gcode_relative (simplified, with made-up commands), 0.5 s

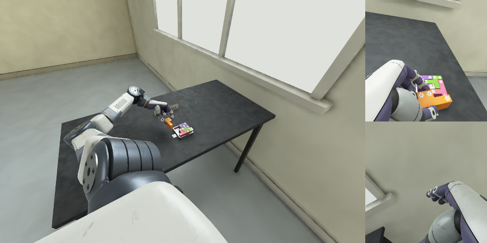R 562 -51 338, 50 74 -44, 84 -54 4, 96, tips 15 -12 123, 21 106 124, 4 106 125, -13 107 122, -28 104 102. L 314 607 98, 10 -74 -66, -99 -14 0, 15, tips 15 -26 124, 15 -66 125, 7 -44 63, -10 -41 57, -22 -41 51. Camera 92 72 606, 37 64 -67, 86 -50 0

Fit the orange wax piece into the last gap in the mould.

T2 G91 G1 X32.0 Y-12.9 Z-26.9 A-0.2 B0.0 C-6.0 S0.1
T2 M100 (ring) -0.9 -0.7 -0.7
T2 M100 (little) -0.6 -1.6 -1.4
